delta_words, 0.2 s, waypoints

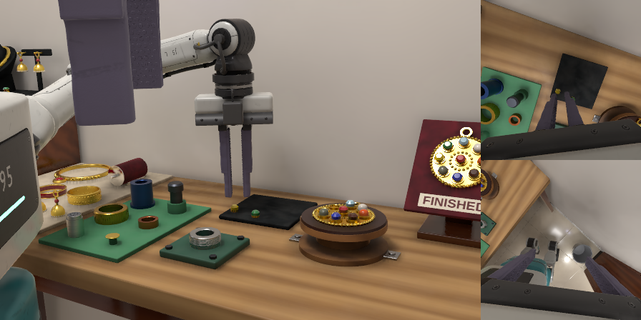R -63 28 301, 0 100 0, 5 0 -100, 128. L -13 279 904, 1 100 0, 100 -1 -6, 20. Base. Camera 331, -1 24 97, 100 3 0

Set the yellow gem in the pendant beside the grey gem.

R right 0 tipaway 0 L left 7 down 7 away 8 cw 1 B500500500
